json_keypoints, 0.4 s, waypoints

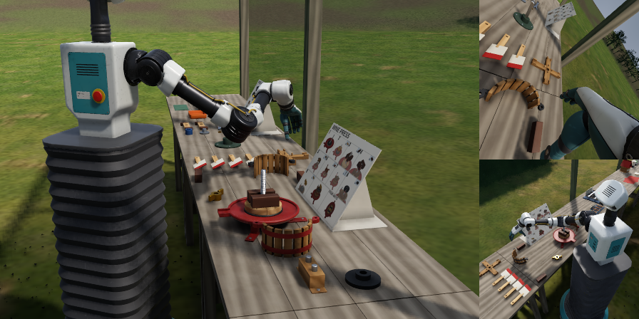R 494 -523 199, 2 -16 -99, 100 10 0, 96, tips 15 -15 122, 21 109 123, 4 109 124, -12 110 121, -28 106 101. Base. Camera -1505 -1003 684, 91 32 -28, 33 -95 -1
{"arm": {"points": [491.9, -503.9, 317.8, 436.1, -528.3, 199.2, 551.6, -517.0, 199.3], "thumb": [15.2, -15.1, 121.5], "index": [21.3, 108.5, 123.0], "middle": [4.2, 109.1, 124.3], "ring": [-12.4, 109.5, 120.5], "little": [-27.7, 106.3, 100.9]}, "base": [0.0, 0.0, 0.000]}

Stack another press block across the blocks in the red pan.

{"arm": {"points": [475.4, -546.9, 170.1, 441.3, -606.9, 56.0, 543.6, -552.2, 55.7], "thumb": [15.3, -14.5, 121.8], "middle": [4.3, 109.3, 124.2], "ring": [-12.4, 109.7, 120.4], "little": [-27.9, 107.6, 100.0]}}
